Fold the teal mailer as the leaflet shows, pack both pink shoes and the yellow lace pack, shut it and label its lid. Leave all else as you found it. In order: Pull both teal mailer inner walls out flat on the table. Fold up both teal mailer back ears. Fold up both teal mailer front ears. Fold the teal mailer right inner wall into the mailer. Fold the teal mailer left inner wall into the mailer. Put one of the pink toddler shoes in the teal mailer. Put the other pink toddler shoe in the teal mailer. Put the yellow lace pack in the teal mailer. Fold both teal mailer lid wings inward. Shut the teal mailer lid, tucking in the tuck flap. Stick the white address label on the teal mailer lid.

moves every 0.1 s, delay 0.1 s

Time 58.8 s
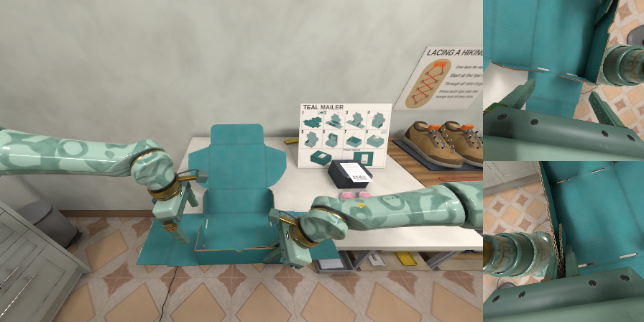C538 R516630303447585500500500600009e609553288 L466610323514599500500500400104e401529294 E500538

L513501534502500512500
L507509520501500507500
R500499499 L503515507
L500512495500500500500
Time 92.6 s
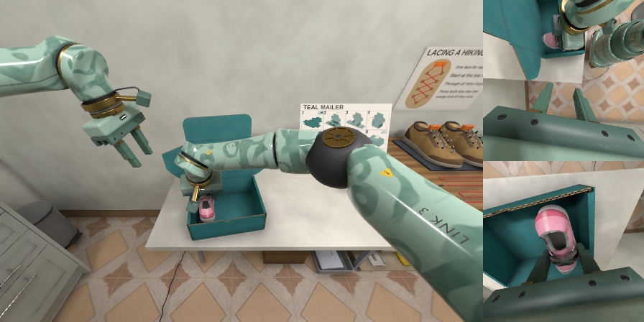C538 R470622343496597525401500483049e535546302 L437571338517598503482506402040e385517277 E500538

R500527500
R500521500
R500518500500500500515
R500510499
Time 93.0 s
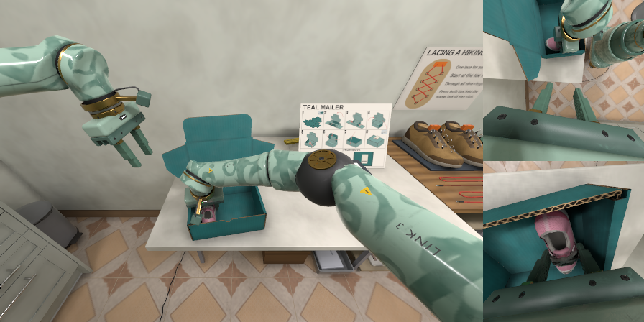C538 R470633344496597525401500483050e533553301 L436571338517598503482506402040e385517277 E500538

hold
hold
R500496499
R501476497
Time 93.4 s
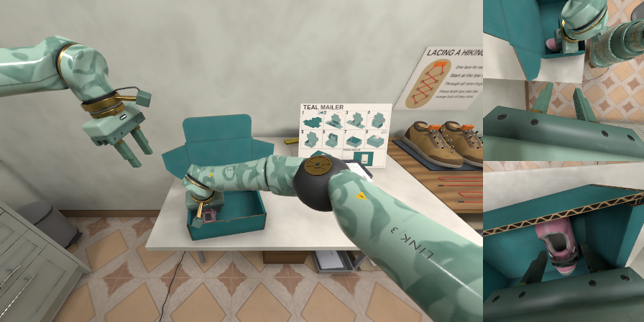C538 R470635344495597525401500483064e533553301 L436571338517598503482506402040e385517277 E500538

R502454494500500500510
R505446493
R511450493500504501500
R530468496499517504500
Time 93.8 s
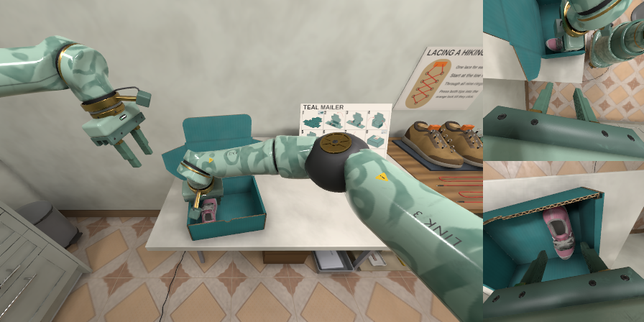C538 R472617342495596526401499484064e540538303 L437571338517598503482506402040e385517277 E500538

R550486500497530507500
R562496502497537509500
R565499502497538509500e562500502
R566501501497538509500
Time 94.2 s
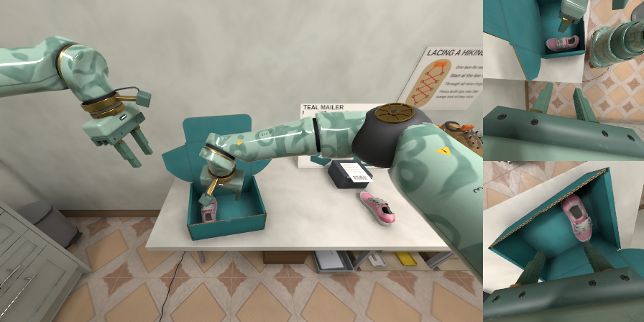C538 R492611342496597525404489527074e563534305 L436571338517598503482506402040e385517277 E500538

R566501502497539509500
R566500502497539509500
R566500502497539509500
R566501502497538509500
